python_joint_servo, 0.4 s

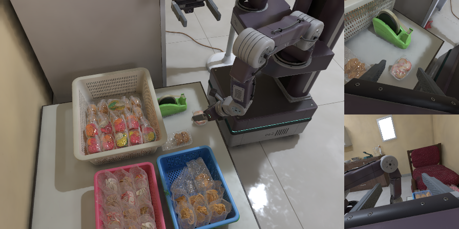R joints -5 31 108 87 87 41, 398 107 508, -11 99 -7, 99 11 1, 110. L joints 28 70 121 104 40 -19, 369 165 76, 30 -56 -78, -89 -47 0, 85. Torso joints 241. Camera 676 904 1025, -14 -62 -77, -98 22 0
right.servo_j([-0.095, 0.546, 1.878, 1.513, 1.527, 0.708])
right.gripper.move(0.110)
left.servo_j([0.486, 1.227, 2.120, 1.823, 0.707, -0.329])
left.gripper.move(0.085)
torso.move(0.241)

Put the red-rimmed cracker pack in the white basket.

left.servo_j([0.418, 1.385, 2.004, 1.928, 0.733, -0.381])
